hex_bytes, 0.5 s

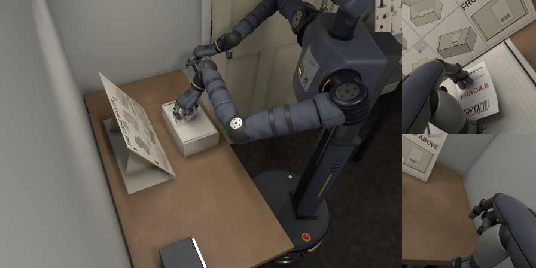R -12 937 1229, -34 94 -2, -94 -34 -4, 47, tips 15 4 124, 15 89 125, 6 43 74, -10 40 66, -22 39 60. L -46 961 962, 9 99 6, 87 -11 48, 60, tips 15 -9 124, 23 -85 125, 6 -84 125, -10 -40 66, -21 -40 59. Base. Camera 1068, 1 75 66, 100 -1 0

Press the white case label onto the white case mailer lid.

8008008008008008008308008008008008008008008008008008008008008008007F68687EF6997FA8085FF80080080080D800801800800800800800800800800800800800800
